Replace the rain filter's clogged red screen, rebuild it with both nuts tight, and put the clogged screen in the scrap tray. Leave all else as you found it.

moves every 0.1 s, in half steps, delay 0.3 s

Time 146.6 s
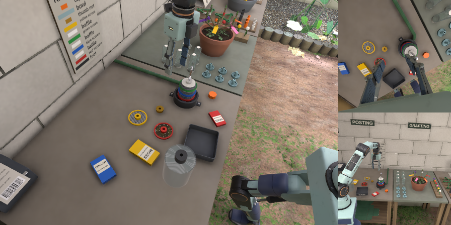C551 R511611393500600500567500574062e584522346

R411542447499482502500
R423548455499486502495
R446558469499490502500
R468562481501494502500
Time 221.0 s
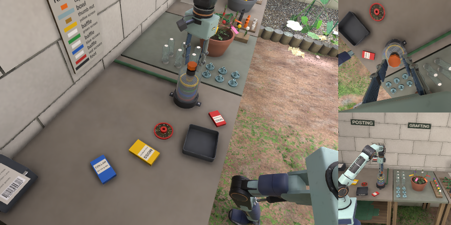C551 R530613405500600500416500554048e599522355

R500500500500472500500
R500500500
hold
hold
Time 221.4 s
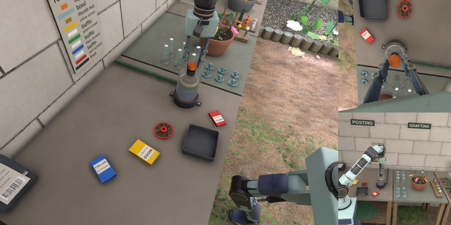C551 R530613405500600500400500496036e603525358

hold
R500500500500500500490
hold
hold
R500500500500548500500
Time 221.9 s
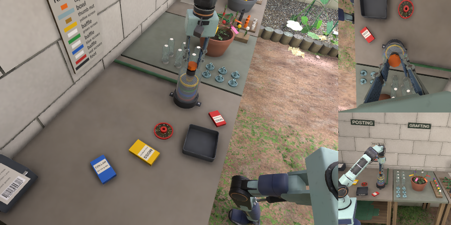C551 R530613405500600500400500495036e603525358

R500500500500594500500
R500500500500608500500
R500500500500608500500
R500500500501610498500e485490486
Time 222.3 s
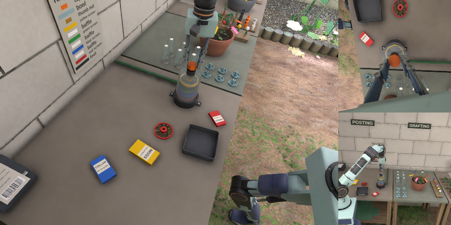C551 R530613405500600500402500519036e602525358

R500500500501612498500
R500500500500612500500
R500500500500612500500
R499500502501610498500
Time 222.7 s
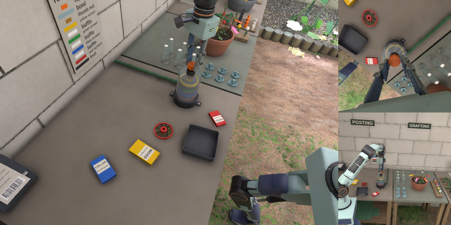C551 R530613405500600500447500585036e599522354

R499500502501608498500
R499500502500612500500
R499500502500612500500
R499500502501610498500e485496488
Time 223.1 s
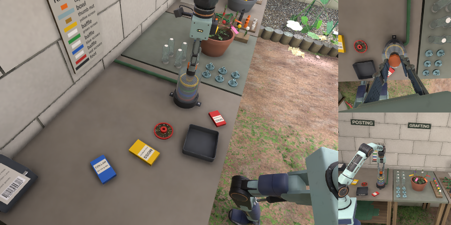C551 R530613404500600500527500596036e595519350

R499500502501610498500
R501500502501610498500
R501500502502610499500
R501500502501612498500
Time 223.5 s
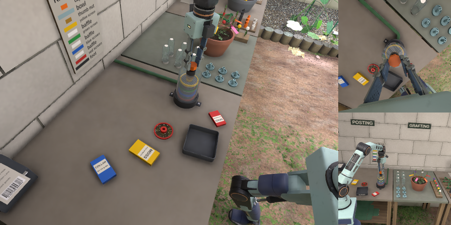C551 R530613404500600500590500544036e591518346

R501500502501610498500
R501500502501610498500
R503500503501612498500
R503500503501612496500e483504487
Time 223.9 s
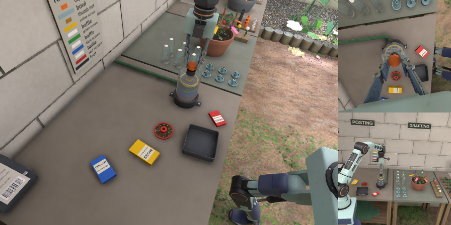C551 R530614404499600499593501463036e587517343

R503500503501610496500
R503500503499610498500
R503500503499602498512
R503500503501564498500
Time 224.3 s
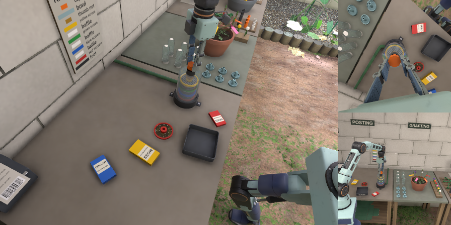C551 R530614404499600500535500406036e583517339

R502500501500512500500
R501502498498454499500
R501502498498412499500
R500502500500394500500
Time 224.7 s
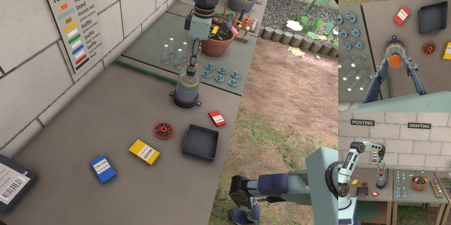C551 R530613405500600501478501402048e579518336

R500500500500392500500
R500498500500390500500
R500500500500390500500e523500521
R500500500498388499500
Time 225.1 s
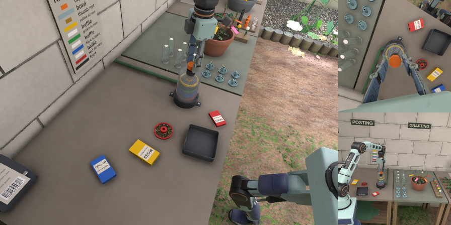C551 R530614405500600500541500409048e582517338

R500500500498392499500
R500500500499392502500
R500500500499390502500
R500500500500390500500
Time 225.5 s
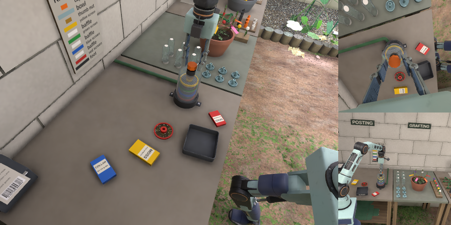C551 R530614405500600500595500469048e586518342

R500502500500390500500
R500500500498392499500
R500500500498392499500e521510522
R500500500500390500500
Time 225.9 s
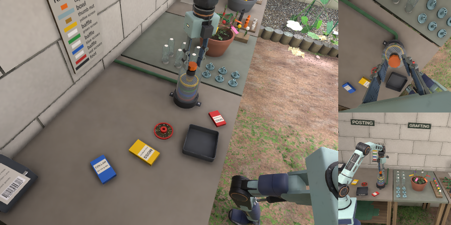C551 R530614405500600500587500550048e590518345

R502500501500392500500
R499500498500390500500
R498500499499390502500
R500500500498392501500
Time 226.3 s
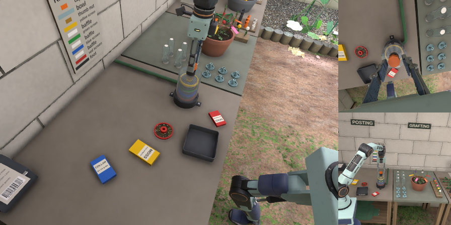C551 R530614405500600500523500597048e594519349

R500500500500390500500
R500500500500392500500e519514522
R500500500500390500500
R499502502500390500500
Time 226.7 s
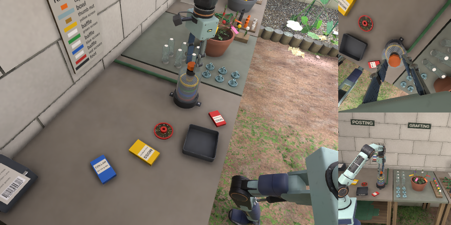C551 R530614405500600500444500583048e598521353

R501500498500398500481
R500500500500434500500
R500500500500474500500
hold
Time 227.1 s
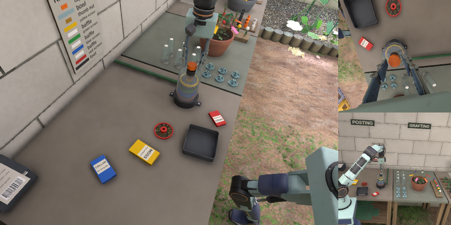C551 R530614405500600500401500515048e601524357

hold
hold
hold
R500500500500546500490
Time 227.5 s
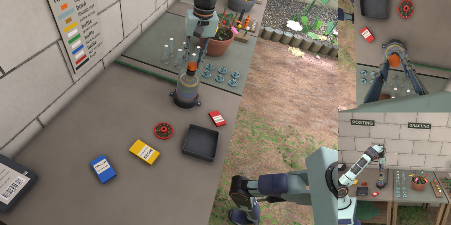C551 R530614405500600500400500495036e602525358

R500502500500592500500
R500502500500608500500e487490486
R500502500500610500500
R500502500500612500500
R500502500500610500500
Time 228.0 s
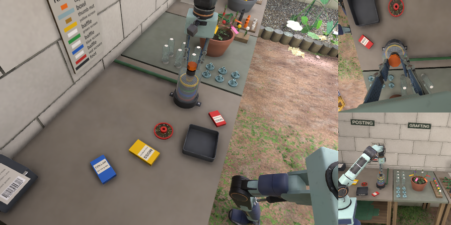C551 R530614405500600500404500529036e601523357

R500502500501610498500
R500502500501610498500
R499502502500610500500e485494486
R499502502500610500500
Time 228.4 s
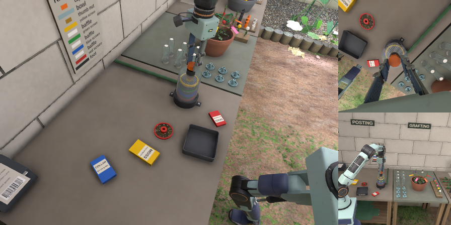C551 R530614405500600500457500590036e598521353

R499502502501610498500
R499502502501610498500
R499502502501612498500
R501502502502610499500
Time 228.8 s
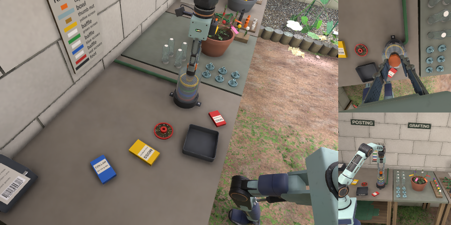C551 R530614404500600500537500593036e594519349

R501502502502612499500e485494486
R501502502501612498500
R501502502501610498500
R501502502501612498500
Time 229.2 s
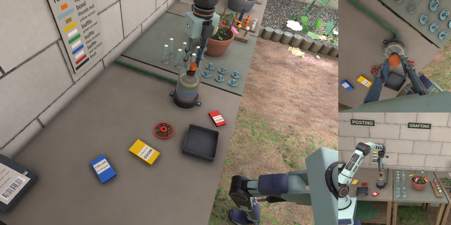C551 R530614404500600499594501535036e589518345

R501502502501610496500
R503502503501610496500
R503502503501610496500
R503502503499608498500e482504489
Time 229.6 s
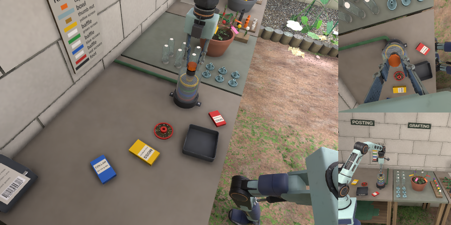C551 R530614404499600499588501453036e586517342

R503502503499610498500
R503502503499602498512
R503502503499564498500
R502500501499512498500
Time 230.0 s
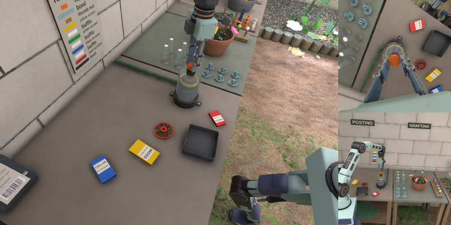C551 R530614404499600500525501403036e582517338

R499500498500454500500
R499500498500410500500
R500500500500392500500
R500500500500390500500e523500521
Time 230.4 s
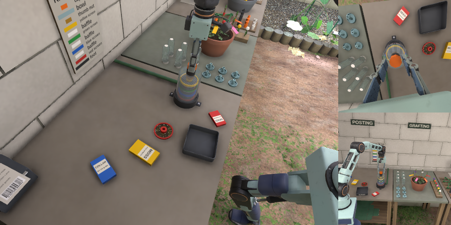C551 R530614405500600500480500402048e579518336

R500500500500390500500
R502500501498390499500
R500500500498392499500
R500500500499392502500
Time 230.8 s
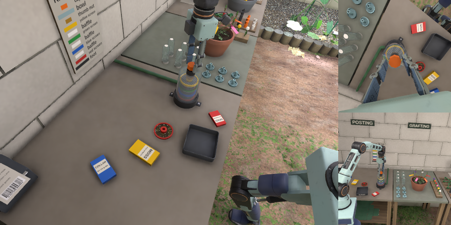C551 R530614405500600500551500414048e583517339

R500500500499390502500
R500500500500390500500
R498500499500392500500
R500500500500392500500e521506522
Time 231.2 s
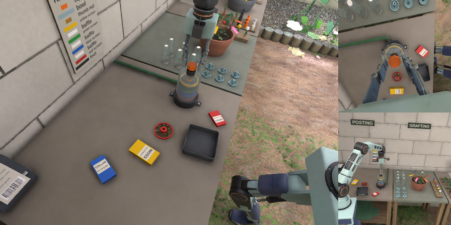C551 R530614405500600500598500479048e587517343

R500500500498390499500
R500502500498390499500
R500500500500392500500
R500500500500390500500
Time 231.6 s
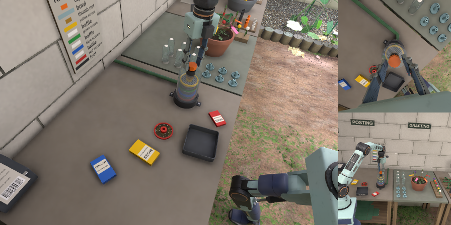C551 R530614405500600500582500557048e591518346

R500500500500392500500
R500500500499390502500
R500500500498390501500e521512522
R500500500500390500500
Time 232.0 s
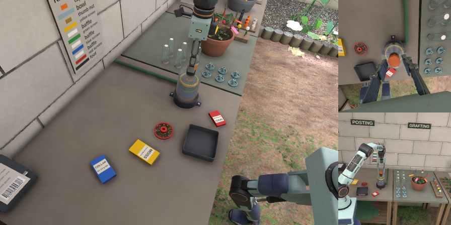C551 R530614405500600500513500599048e595520350

R500502500500392500500
R501500498500390500500
R500500500500390500500e519518522
R500500500500398500481
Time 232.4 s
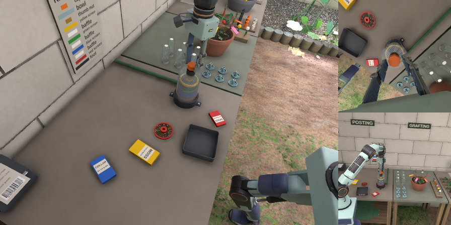C551 R530614405500600500436500577048e599522354

R499500502500434500500
R498500499500472500500
hold
hold
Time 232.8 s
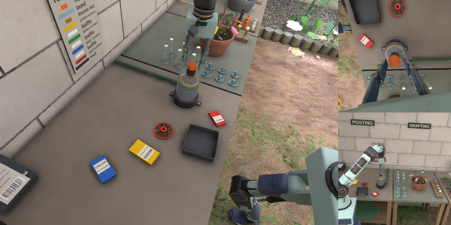C551 R530614405500600500400500507048e602525358

hold
hold
R501502498500546500490
R501502498500592500500
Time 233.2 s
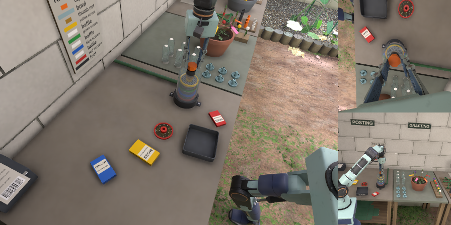C551 R530614405500600500400500495036e603525359

R501502498500610500500
R501502498500612500500
R500502500500610500500
R500502500500610500500e485490486
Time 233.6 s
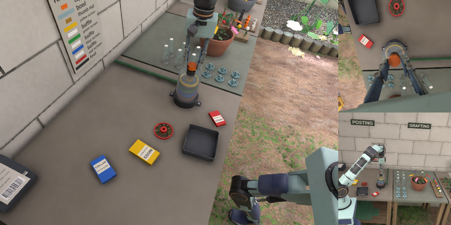C551 R530614405500600500404500527036e601524357

R498502499500610500500
R498502499500610500500
R498502499500610500500
R498502501501612498500
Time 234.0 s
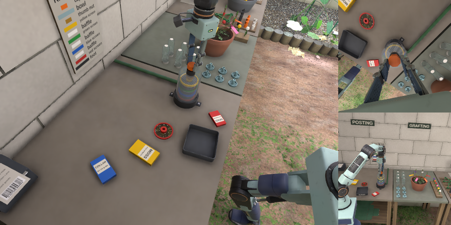C551 R530614405500600500456500590036e598521353

R499502502501612498500
R499502502500608500500e485496488
R499502504502610501500
R499502504502612499500
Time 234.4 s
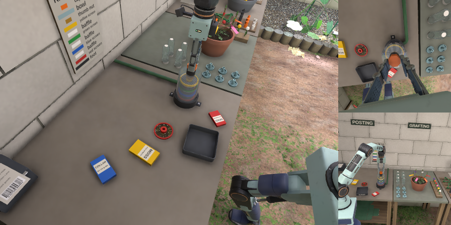C551 R530614404500600500538500593036e593519349

R499502504501612498500
R501502504501612498500
R501502504502608499500e485498486
R501502504502612499500
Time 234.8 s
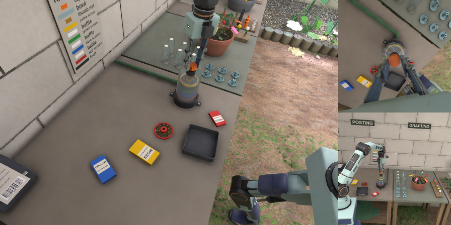C551 R530614404500600499594501535036e590518345

R503502505501612498500
R503502505501610498500
R503502503501612496500
R503502503501610496500
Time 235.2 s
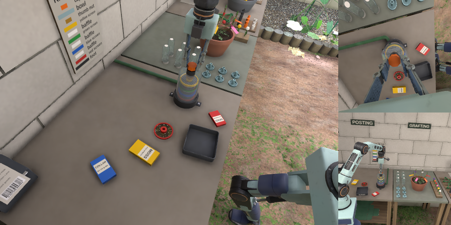C551 R530614404499600499589501454036e586517342

R503502503499612496500
R500500500500492500500
hold
hold
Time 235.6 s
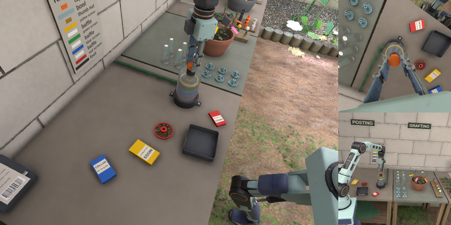C551 R530614404499600500527500404036e581517338

hold
hold
R498500499502506501500
R498500499502516501500
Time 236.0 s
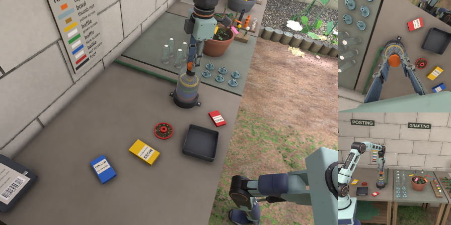C551 R530614404500600500529500404036e581518338

R498500499502524501500
R498500499502524501500
R498500499502516501500
hold
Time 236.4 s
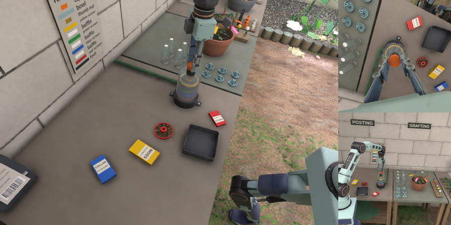C551 R530614404500600500523500403036e581518338

hold
R498500499500504500516
hold
hold
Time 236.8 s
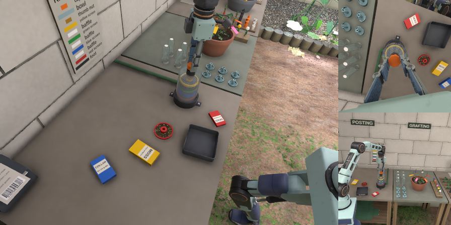C551 R530614404500600500516500401036e580518337

R502500501
hold
hold
R500476500
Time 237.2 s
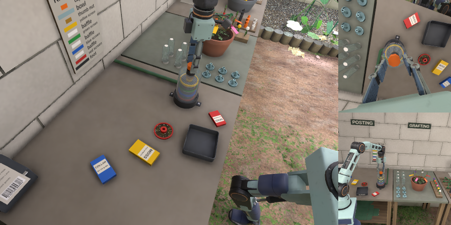C551 R529614404500600500515500401052e580518337

R500454500500498500500
R496442491501484498500
R491448479502468494497
R482482466505448491500
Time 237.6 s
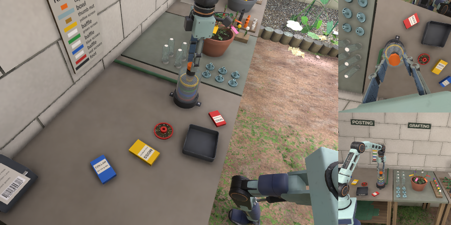C551 R529611404499600500514500401052e580517337

R477516454506430487496
R476538450508424486500
R476540452510422486500e495488474
R476542450511420489500
